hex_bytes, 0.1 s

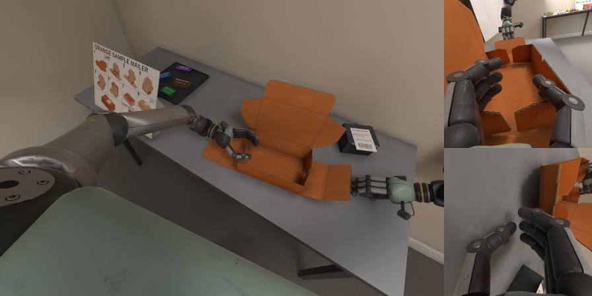R 488 649 276, -72 62 32, -56 -79 25, 3, tips 0 -11 145, 23 9 147, 0 9 147, -23 9 146. L 108 595 421, 88 8 -46, -47 23 -85, 46, tips 0 32 145, 23 -31 147, 0 -32 147, -23 -33 147. Base. Head 24 54. Camera 691, 0 81 58, 100 0 0

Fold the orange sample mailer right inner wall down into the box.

7FE80D81B800800800F978008008008008008008008008008008008007BB82C7F4800800800A1B800800800800800800800800800800800800800800800800800
